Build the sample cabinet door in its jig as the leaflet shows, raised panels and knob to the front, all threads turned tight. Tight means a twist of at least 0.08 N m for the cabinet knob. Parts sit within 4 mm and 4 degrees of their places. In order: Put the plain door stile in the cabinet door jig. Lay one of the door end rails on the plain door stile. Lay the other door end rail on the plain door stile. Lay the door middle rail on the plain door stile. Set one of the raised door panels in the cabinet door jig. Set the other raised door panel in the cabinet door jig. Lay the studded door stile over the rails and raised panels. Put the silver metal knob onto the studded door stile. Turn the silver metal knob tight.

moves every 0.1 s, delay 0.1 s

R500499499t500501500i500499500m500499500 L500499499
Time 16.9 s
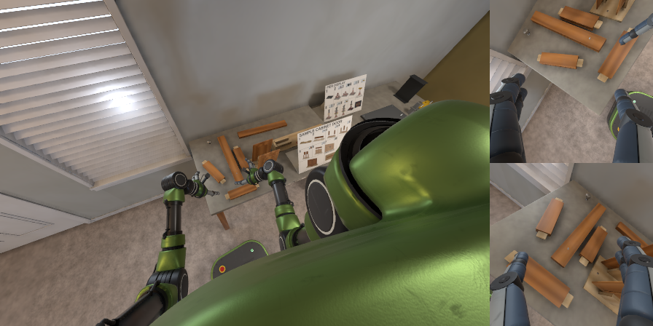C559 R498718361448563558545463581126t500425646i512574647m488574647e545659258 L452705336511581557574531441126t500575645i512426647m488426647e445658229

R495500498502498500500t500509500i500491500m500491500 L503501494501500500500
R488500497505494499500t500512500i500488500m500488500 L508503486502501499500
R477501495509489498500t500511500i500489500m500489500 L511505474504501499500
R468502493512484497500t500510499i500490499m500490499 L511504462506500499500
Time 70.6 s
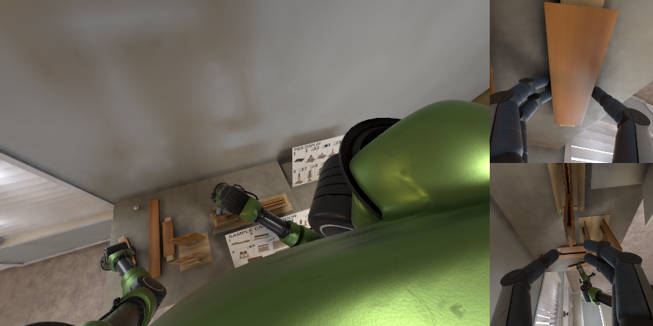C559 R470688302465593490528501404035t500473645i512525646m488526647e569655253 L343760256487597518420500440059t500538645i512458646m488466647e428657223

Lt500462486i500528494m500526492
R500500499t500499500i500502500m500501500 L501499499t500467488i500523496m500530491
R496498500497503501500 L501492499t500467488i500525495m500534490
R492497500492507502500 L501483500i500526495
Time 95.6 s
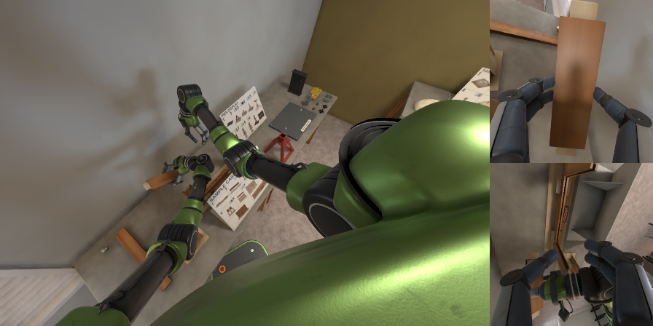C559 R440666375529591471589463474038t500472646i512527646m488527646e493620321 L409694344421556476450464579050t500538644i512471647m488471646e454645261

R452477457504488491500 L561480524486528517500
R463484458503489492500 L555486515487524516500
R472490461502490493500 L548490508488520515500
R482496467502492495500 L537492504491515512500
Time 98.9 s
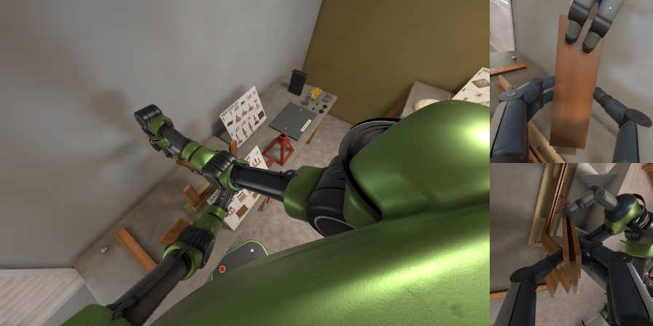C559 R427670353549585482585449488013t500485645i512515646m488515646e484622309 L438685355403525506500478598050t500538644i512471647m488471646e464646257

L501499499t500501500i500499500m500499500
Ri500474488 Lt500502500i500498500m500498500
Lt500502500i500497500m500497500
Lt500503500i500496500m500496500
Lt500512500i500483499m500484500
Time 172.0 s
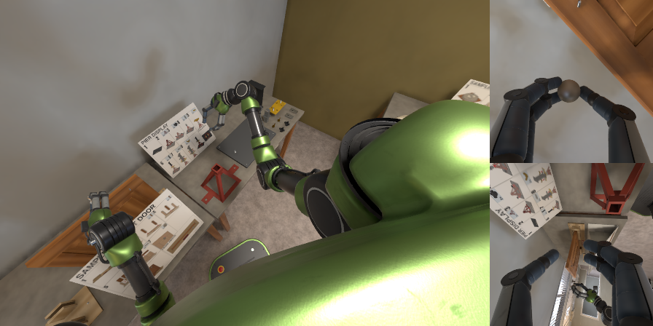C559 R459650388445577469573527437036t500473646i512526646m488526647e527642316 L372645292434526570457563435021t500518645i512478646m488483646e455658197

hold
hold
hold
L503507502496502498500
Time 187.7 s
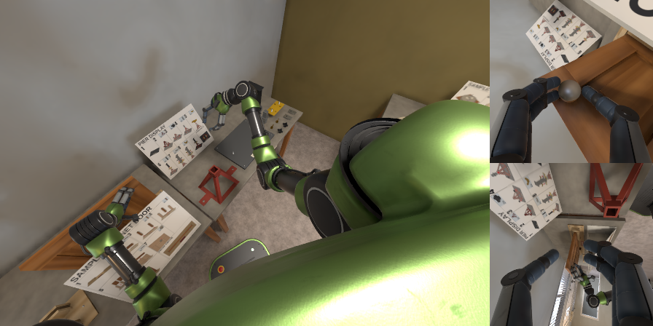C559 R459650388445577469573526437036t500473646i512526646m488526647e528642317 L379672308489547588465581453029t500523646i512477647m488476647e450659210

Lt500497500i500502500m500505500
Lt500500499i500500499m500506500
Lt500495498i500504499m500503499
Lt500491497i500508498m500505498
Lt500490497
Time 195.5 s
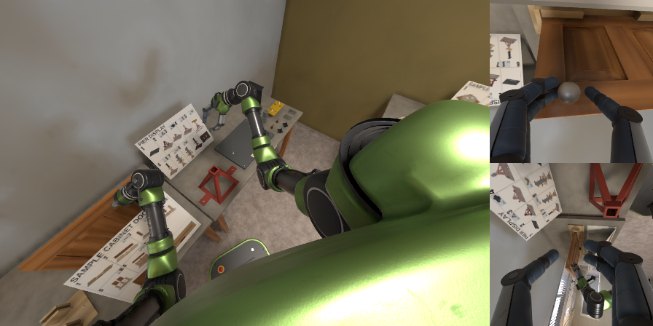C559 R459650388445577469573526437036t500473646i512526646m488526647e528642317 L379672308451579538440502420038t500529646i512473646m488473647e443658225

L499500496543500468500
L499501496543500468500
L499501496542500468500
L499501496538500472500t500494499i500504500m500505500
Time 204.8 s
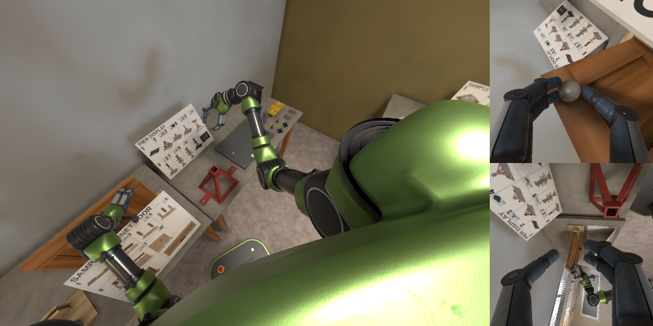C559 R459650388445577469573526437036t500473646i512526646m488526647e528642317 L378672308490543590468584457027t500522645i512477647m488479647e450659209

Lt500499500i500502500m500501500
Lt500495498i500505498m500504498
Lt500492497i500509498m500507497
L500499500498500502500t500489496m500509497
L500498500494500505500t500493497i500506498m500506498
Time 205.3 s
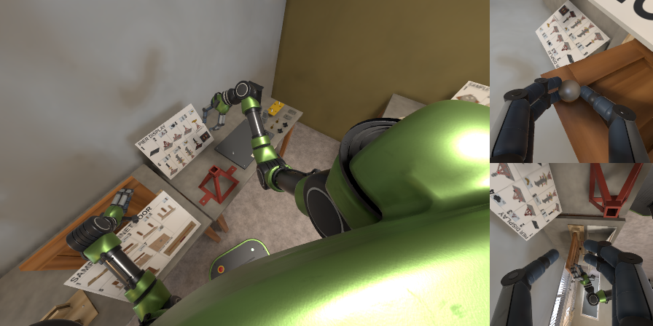C559 R459650388445577469573526437036t500473646i512526646m488526647e528642317 L379672308491542590469585457023t500520645i512478646m488481646e450659209

L501498500486500510500t500494498i500505499
L502497501476501518500
L502496502467501525500m500505499
L503496503461500529500t500493497i500506498m500506498
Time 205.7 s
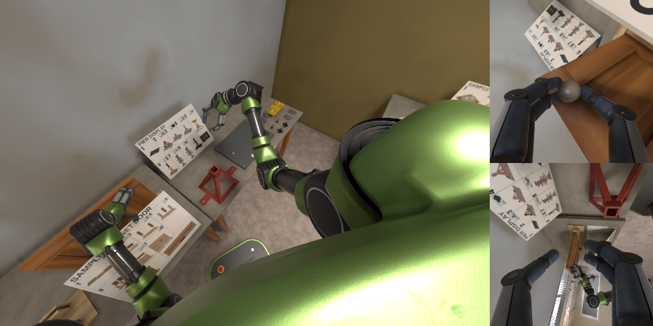C559 R459650388445577469573526437036t500473646i512526646m488526647e528642317 L379672308484557581457570443022t500519645i512478647m488482646e447659213

L503496503458499531500t500492497i500507498
L503497504457499532500t500491497i500508498m500507498
L504498504457500533500
L504499504457500533500
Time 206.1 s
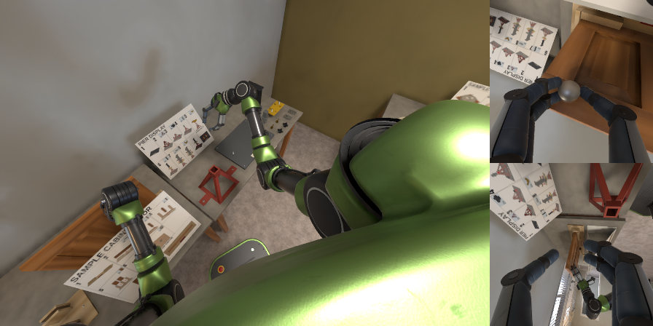C559 R459650388445577469573526437036t500473646i512526646m488526647e528642317 L379672309462577551442524422022t500519644i512478646m488482646e443659221

L504500503457500533500
L504501503457500532500
L504502503457501532500
L503503503458500531500
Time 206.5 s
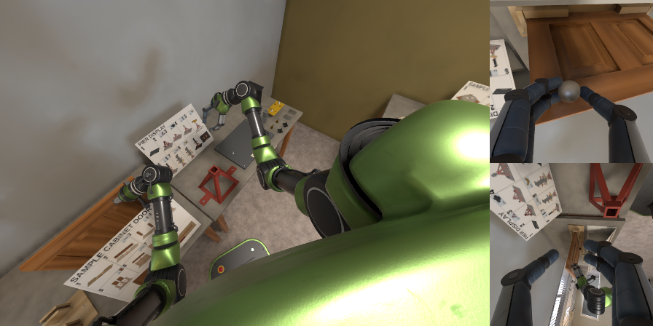C559 R459650388445577469573526437036t500473646i512526646m488526647e528642317 L379671309429570507447454429021t500519644i512478646m488482646e444656235

L503503503462500528500
L502503502470500522500
L501502500480501514500
L500502499490501507500
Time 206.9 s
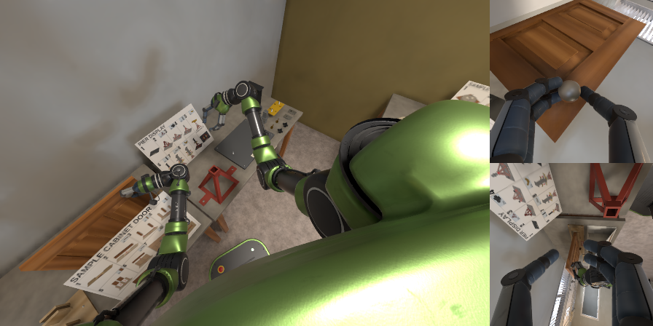C559 R459650388445577469573526437036t500473646i512526646m488526647e528642317 L380671309412544484467418454021t500519645i512479646m488482646e444655240

L500501499t500494499i500505499m500504499
Lt500499500i500501500m500501500
L500500499501500498500t500501500i500499500m500499500
L500500498506500495500t500502500i500497500m500497500
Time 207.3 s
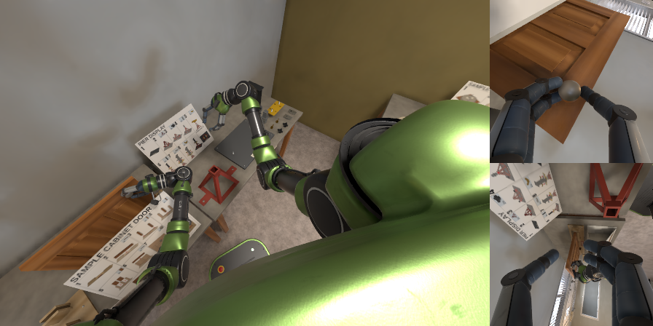C559 R459650388445577469573526437036t500473646i512526646m488526647e528642317 L380671310409537481472412462023t500520645i512478647m488482647e444655241

L499499498513500490500t500503500i500496500m500496500
L498498497524500482500t500505500i500494500m500492500
L498497496533500475500t500506500i500497500
L498497495539500471500
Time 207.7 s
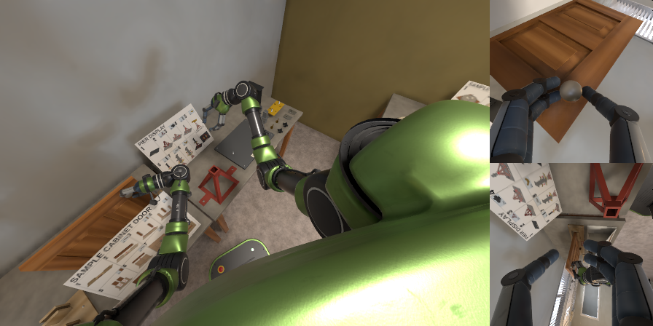C559 R459650388445577469573526437036t500473646i512526646m488526647e528642317 L379672309414549487463421451030t500524645i512475647m488478647e444655239

L498497494542500469500t500502500
L497498494543500468500
L497498495543500468500
L497499495543500468500
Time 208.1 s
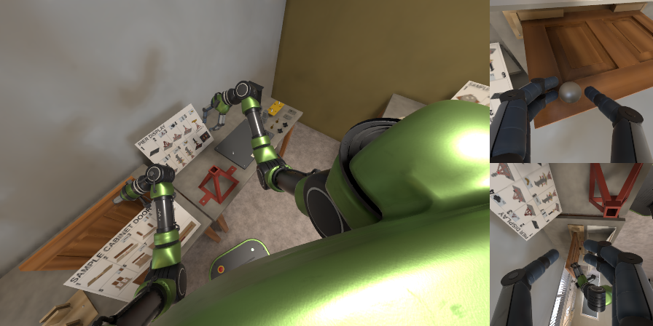C559 R459650388445577469573526437036t500473646i512526646m488526647e528642317 L379672309437575518443470424038t500528645i512473647m488473647e443657230

L498500495543500468500
L498501495543500468500
L499501496542500468500
L499501496541500469500
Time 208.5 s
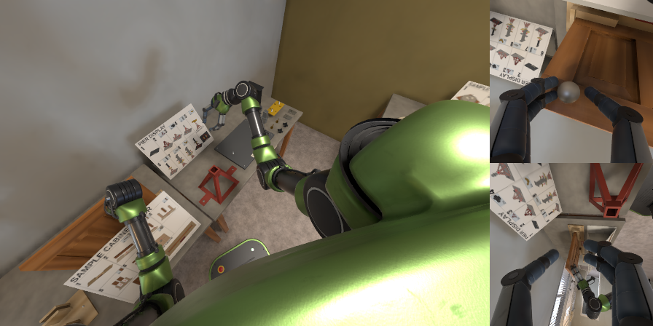C559 R459650388445577469573526437036t500473646i512526646m488526647e528642317 L378672308470572562445540427038t500528645i512473647m488473647e445659216

L500501497538500472500t500495500i500505500m500505500
L500501497530500478500
L500501498520500485500t500495500i500505500m500505500
Lt500495500i500505500m500505500
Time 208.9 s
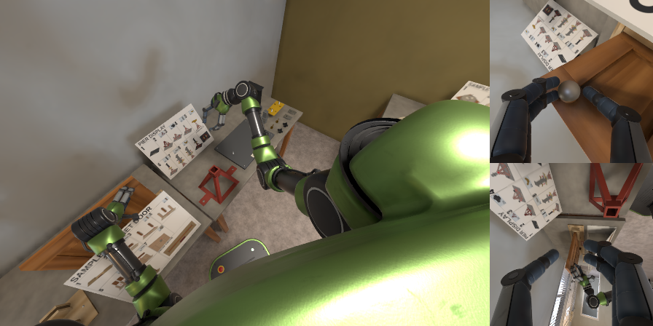C559 R459650388445577469573526437036t500473646i512526646m488526647e528642317 L379672308489547588465581453030t500524645i512477647m488477647e450659210

Lt500495500i500505500m500505500
L501500499501500500500t500495500i500501500m500505500
Lt500499500i500502500m500501500
L500499499t500496499i500505499m500503499
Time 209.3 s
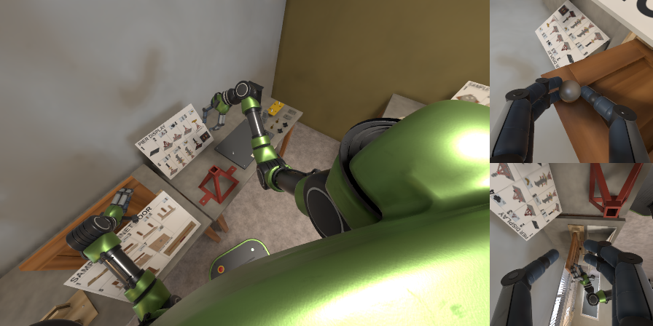C559 R459650388445577469573526437036t500473646i512526646m488526647e528642317 L378672308490542590468585457024t500521646i512478647m488480647e450659209

L500499500498500501500t500493497i500508497m500506497
L501499500494500504500
L501498500486501510500t500492497i500508497m500506498
L502498500476501518500i500508498
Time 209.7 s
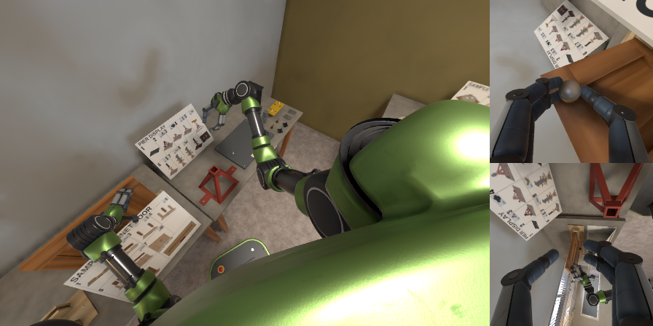C559 R459650388445577469573526437036t500473646i512526646m488526647e528642317 L378672308490544589467583455022t500520645i512479647m488481646e450659210

L502497501467501525500t500492498
L502496502461500530500t500491498i500509498m500506499
L502496503458500532500t500491497i500510497m500507498
L503497504457499532500t500490497i500512497m500509498
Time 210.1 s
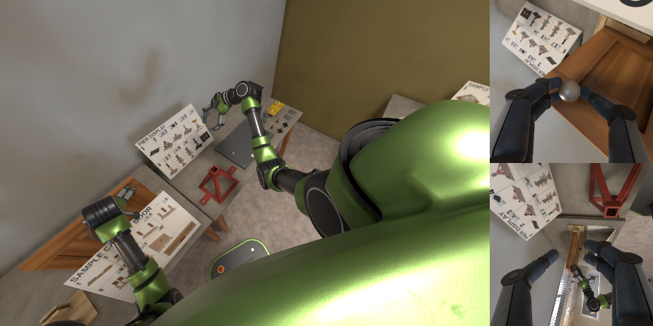C559 R459650388445577469573526437036t500473646i512526646m488526647e528642317 L379672308473570566446546429022t500519645i512479647m488481646e444659218

L504498504457499532500
L504499504457500532500
L504500504457500532500
L504501503457500532500
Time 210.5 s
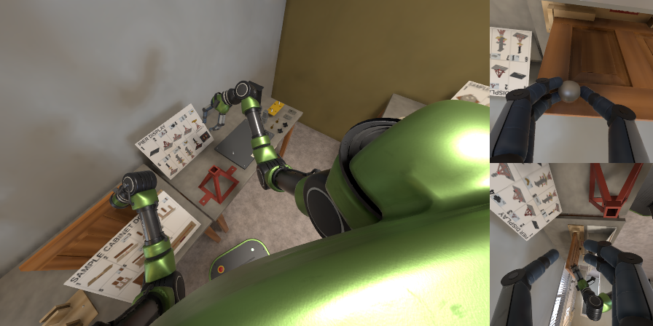C559 R459650388445577469573526437036t500473646i512526646m488526647e528642317 L379671309447579531440492420021t500519645i512479647m488482647e443658227

L503502503457501532500
L503503503458501531500
L502503503462501528500
L502503501471501522500
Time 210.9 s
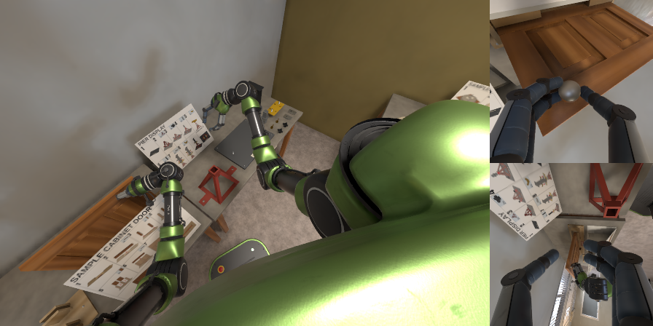C559 R459650388445577469573526437036t500473646i512526646m488526647e528642317 L379671309417555491458429444021t500519645i512480647m488483647e444655239

L501503500481501515500
L500502499490500507500
L500501499t500493498i500506499m500504499
L500501499499500500500t500499500i500501500m500501500
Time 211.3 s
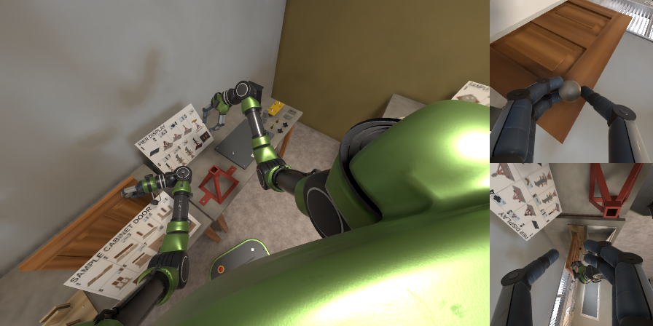C559 R459650388445577469573526437036t500473646i512526646m488526647e528642317 L380671309409537481472412462021t500520645i512480647m488483647e444654241

L500500499502501498500t500501500i500499500m500499500
L499500498506501495500t500502500i500497500m500497500
L499499497513500490500t500503500i500496500m500496500
L498498496524500482500t500506500i500494500m500492500
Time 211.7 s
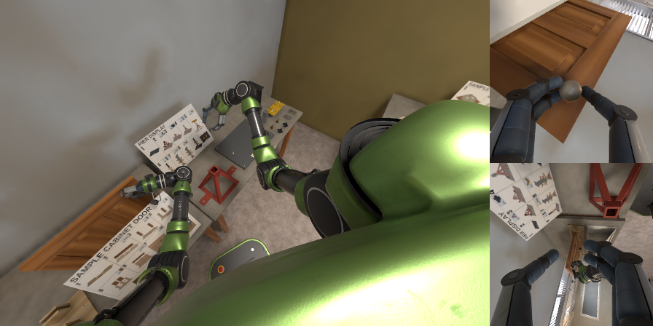C559 R459650388445577469573526437036t500473646i512526646m488526647e528642317 L379672309410541483469414459026t500523646i512478647m488481647e444655240

L498497496533500475500t500506500m500492500
L497496495539500471500i500497499m500495499
L498497495542500469500
L497498495543499468500t500500499
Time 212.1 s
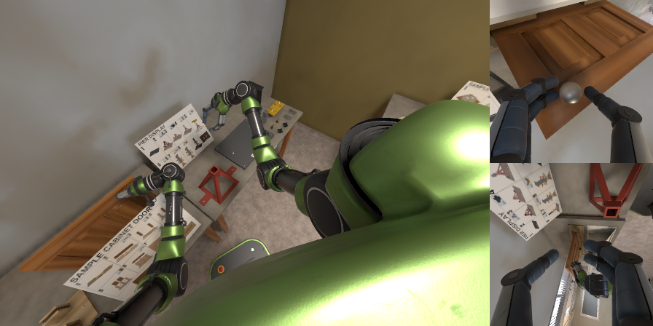C559 R459650388445577469573526437036t500473646i512526646m488526647e528642317 L379672309423564500451442435037t500528646i512473647m488474647e444656235

L497498495543500468500
L497499495542500468500
L498500495543500468500
L498501495543500468500
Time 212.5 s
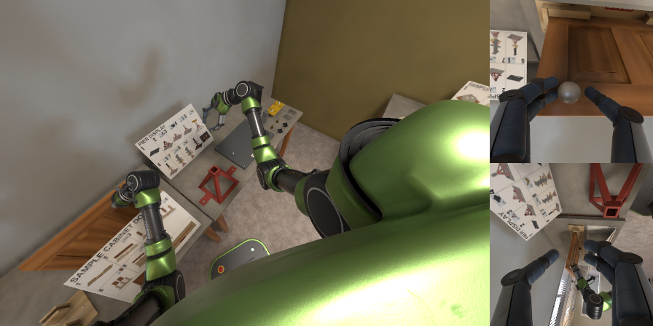C559 R459650388445577469573526437036t500473646i512526646m488526647e528642317 L378672308455579543440510420038t500528645i512473646m488473646e443659222

L499501496543500468500
L499501496541500469500
L500501497538500472500t500496500i500504500m500504500
L500501497529500478500
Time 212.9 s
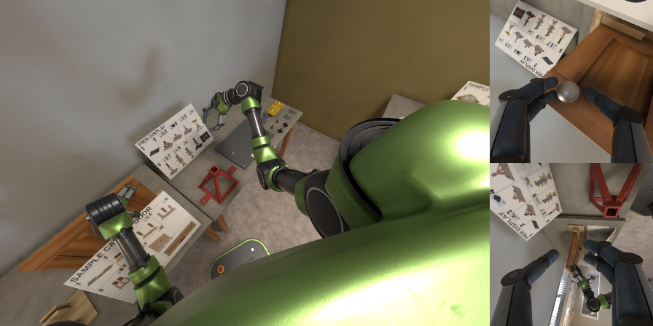C559 R459650388445577469573526437036t500473646i512526646m488526647e528642317 L378672308479563575453561436038t500528645i512473646m488473646e446659214

L500501498520500486500i500504500m500504500
L500500499510500493500t500496500i500504500m500504500
Li500504500m500504500
L501499499501500499500t500496500i500499500m500504500
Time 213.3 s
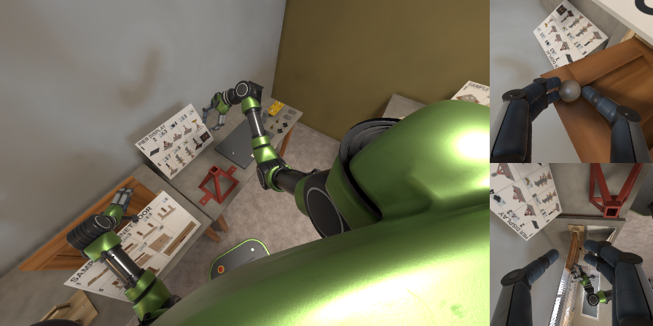C559 R459650388445577469573526437036t500473646i512526646m488526647e528642317 L378672308490543590468584457030t500524645i512477646m488478646e450659209

Lt500496500i500499500m500504500
Lt500501500m500504500
L501500499498500501500t500498499i500504499m500502499
L501499500494500505500t500494498i500507498m500504498
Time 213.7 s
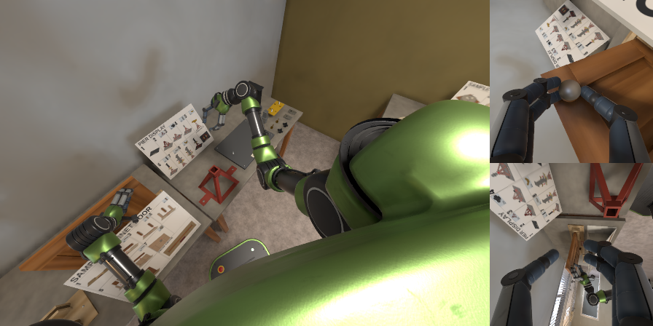C559 R459650388445577469573526437036t500473646i512526646m488526647e528642317 L378672308490542590469585457026t500522645i512476647m488481647e450659209

L501499500486501511500t500491497i500508498m500505498
L502498501476501518500t500494498i500505499m500503499
L502497502467501525500i500506499m500503499
L502496503461500529500t500495499m500504499
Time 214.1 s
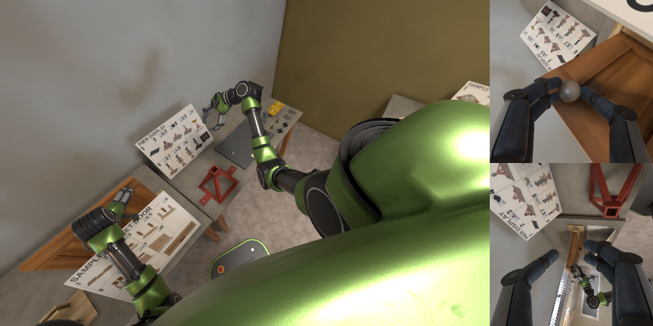C559 R459650388445577469573526437036t500473646i512526646m488526647e528642317 L379672308484557581457570443022t500519644i512478646m488482646e448659211

L502496503458500531500t500494498i500508498m500505498
L503497503457499532500t500493498i500509498m500506498
L504498504457500533500
L504499504457500533500t500493498
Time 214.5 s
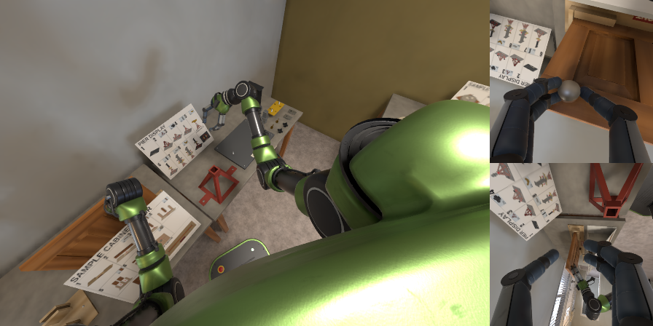C559 R459650388445577469573526437036t500473646i512526646m488526647e528642317 L378672308459578547441516421022t500519644i512478646m488482646e443659221

L504500503457500533500
L504501503457500532500
L504502503457500532500
L503503503458500531500
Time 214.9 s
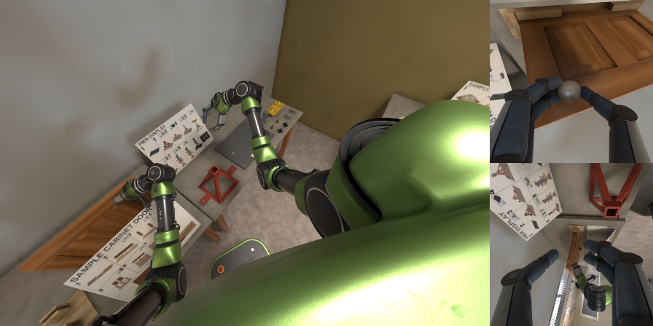C559 R459650388445577469573526437036t500473646i512526646m488526647e527642317 L379671309426567503450447432022t500519644i512478646m488482645e443656235

L503503502462501528500
L502503501471501522500
L501503500480501514500
hold
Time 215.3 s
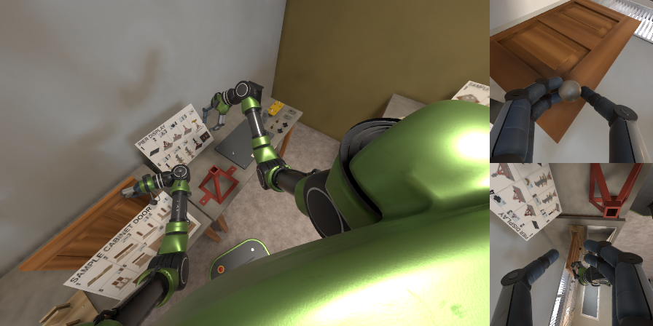C559 R459650388445577469573526437036t500473646i512526646m488526647e528642317 L379671309411542483468416457022t500520644i512479646m488483645e444655240

L500501499t500495499i500505499m500503500
Lt500499500i500501500m500501500
L500501499502500499500t500501500i500499500m500499500
L499500498506500496500t500502500i500497500m500497500
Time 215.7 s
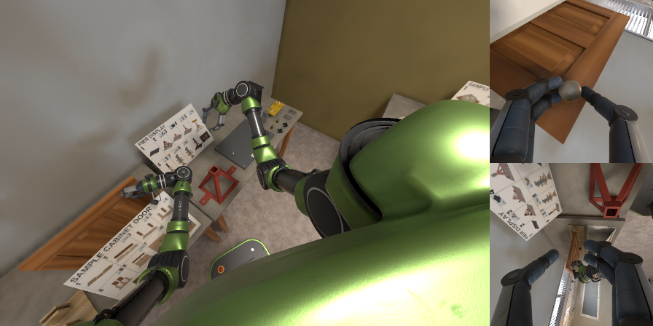C559 R459650388445577469573526437036t500473646i512526646m488526647e528642317 L379671309409538481471412462023t500521645i512478647m488483646e444655241

L499499498513500490500t500503500i500496500m500496500
L498498497524500482500t500503500i500495500m500495500
L498497496533500475500t500503500i500497500
L497496495539500471500
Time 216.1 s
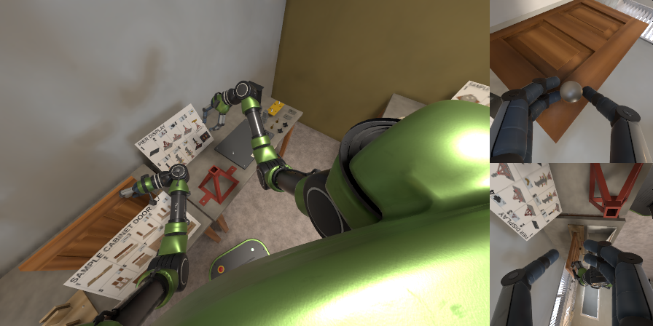C559 R459650388445577469573526437036t500473646i512526646m488526647e528642317 L379672309415552490460425447031t500524645i512474647m488478646e444655239

L497497494542500469500t500502500m500497500
L497498494543500468500t500502500m500497500
L497499495543500468500m500497500
L498499496543500468500
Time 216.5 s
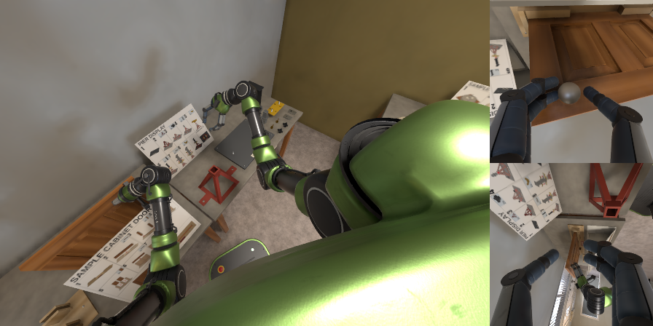C559 R459650388445577469573526437036t500473646i512526646m488526647e528642317 L379672309440577523442478422035t500527645i512473647m488475646e443657230

L498500496542500468500
L498500495543500468500
L499501495542500468500
L499502496542500469500
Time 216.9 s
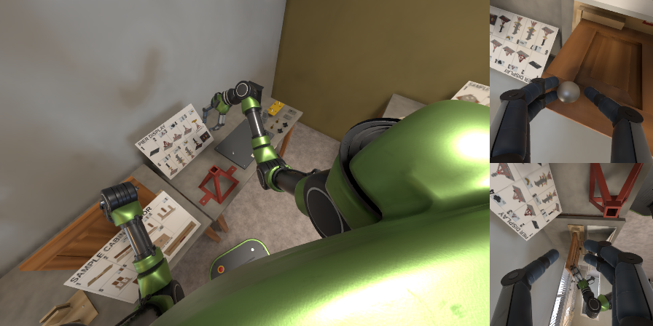C559 R459650388445577469573526437036t500473646i512526646m488526647e528642317 L378672308470572562445540427037t500527645i512473647m488474646e444659219

L500501497538500472500t500496501i500505500m500504501
L500501497530500478500
L500500498520500486500t500496500i500505500m500504500
L500500499510500493500t500494500i500500499m500506500
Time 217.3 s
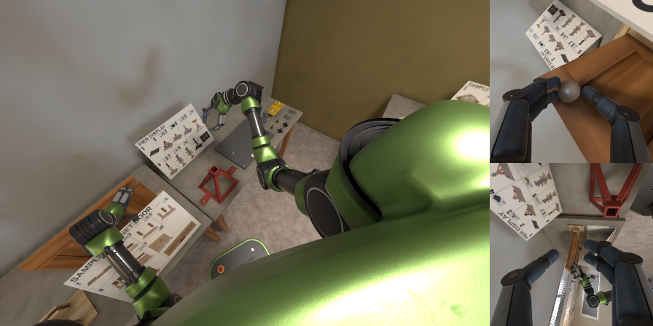C559 R459650388445577469573526437036t500473646i512526646m488526647e528642317 L378672308489547588465581453031t500524646i512477647m488476647e449659211

Lt500494500i500499500m500506500
Lt500495500m500505500
Lt500500499m500502500
Lt500496498i500503499m500503498
L501499499499500501500t500492497i500507498m500506497
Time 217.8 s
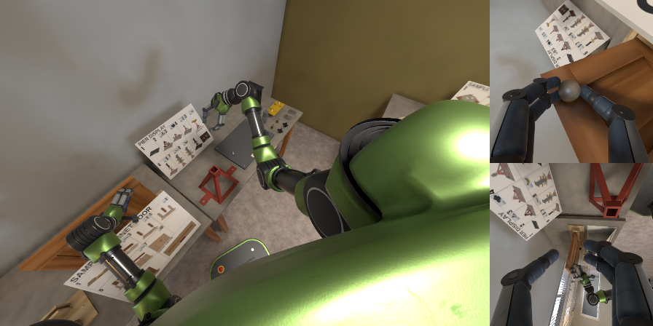C559 R459650388445577469573526437036t500473646i512526646m488526647e528642317 L378672308490542590468585457025t500521646i512476647m488481647e450659209

L502498499494500504500t500488496i500509498m500509497
L502498500486501510500m500508498
L502497501476501518500t500491497i500506498m500506498
L502496502467501525500t500493498i500505499m500505499
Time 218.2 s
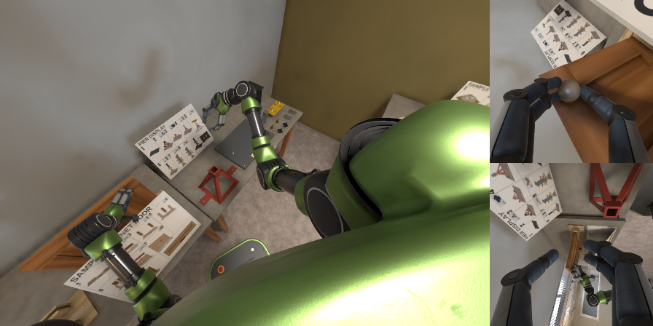C559 R459650388445577469573526437036t500473646i512526646m488526647e528642317 L379672308488550586462578449021t500519645i512478646m488482646e448659211

L503496502461500530500t500492497i500506498m500506498
L503496503458500532500t500491497i500508498
L504497503457500532500m500507498
L504498504457500532500
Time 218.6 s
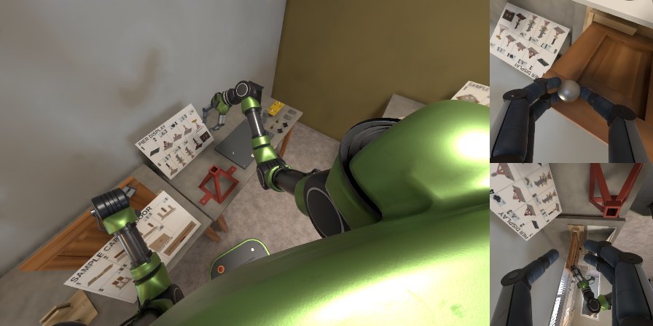C559 R459650388445577469573526437036t500473646i512526646m488526647e528642317 L378672309466575557443531424021t500518645i512477646m488482646e443659221

L504499504457500533500
L504500504457500533500
L504501504456500533500
L504502504457500532500
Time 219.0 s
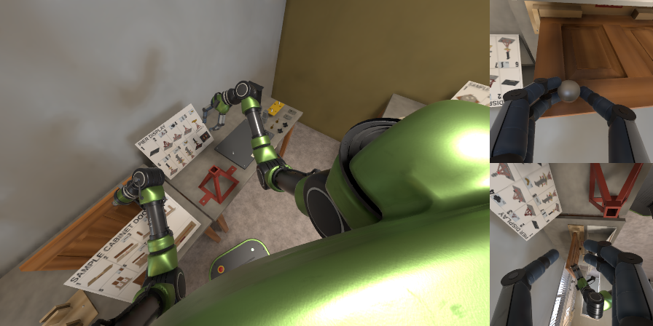C559 R459650388445577469573526437036t500473646i512526646m488526647e528642317 L379671309436575517443468424021t500518645i512477646m488483646e443657232

L504503503458500531500
L503503502462500528500
L502503501470501522500
L501503500480501514500
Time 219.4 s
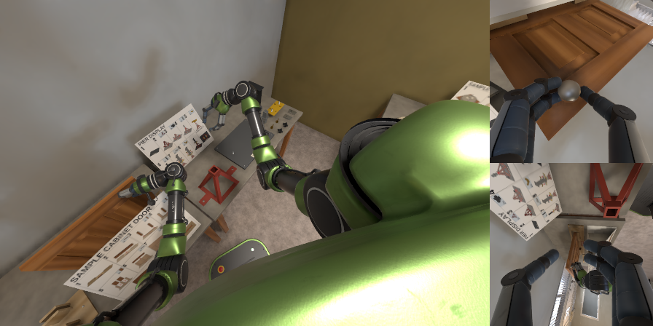C559 R459650388445577469573526437036t500473646i512526646m488526647e528642317 L379671309413548486464420451021t500519645i512478646m488483646e444655240

L501502499490501507500
Lt500494499i500505499m500504499
Lt500499500i500501500m500501500
L500501499501500498500t500501500i500499500m500499500
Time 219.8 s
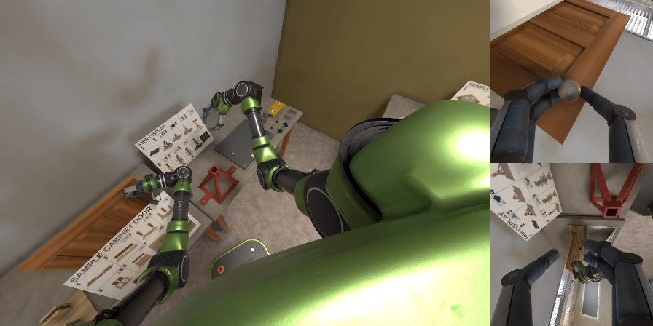C559 R459650388445577469573526437036t500473646i512526646m488526647e528642317 L380671309409537481472412462022t500519645i512478646m488483646e444655241

L499500499506500495500t500502500i500497500m500497500
L499499498513500490500t500503500i500496500m500496500
L498498496524500482500t500505500i500494500m500492500
L498497495533500475500t500506500i500497500m500493500
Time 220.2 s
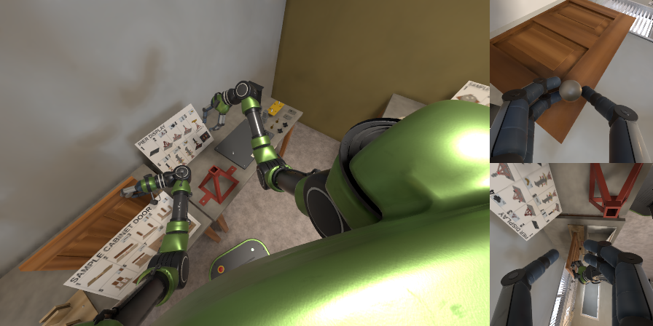C559 R459650388445577469573526437036t500473646i512526646m488526647e528642317 L379672309412545485466418454028t500523645i512475646m488480647e444655239

L497497495539500471500i500499500
L498497495542500469500
L497498495543500468500
L497498495543500468500m500499500
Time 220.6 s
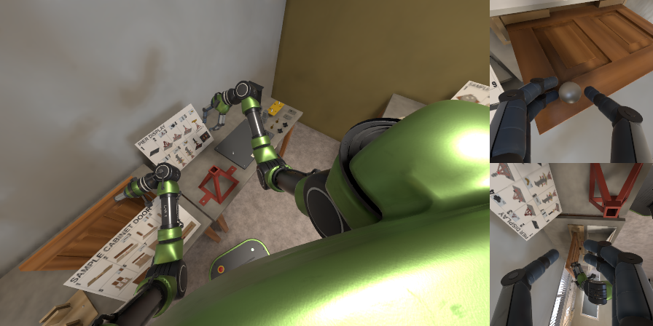C559 R459650388445577469573526437036t500473646i512526646m488526647e528642317 L379672309433573513444463426038t500528646i512473646m488474647e443657230

L497499495542500468500
L498500495542500468500
L498501495543500468500
L499502495543500468500
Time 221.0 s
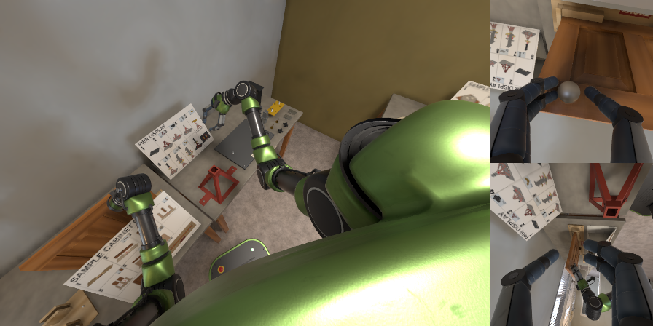C559 R459650388445577469573526437036t500473646i512526646m488526647e528642317 L378672308463576553442525422038t500528646i512473646m488473647e444659219

L499502496542500469500
L500501497538500472500t500495500i500505500m500505500
L500500498529500478500
L500500498520500485500t500495500m500505500
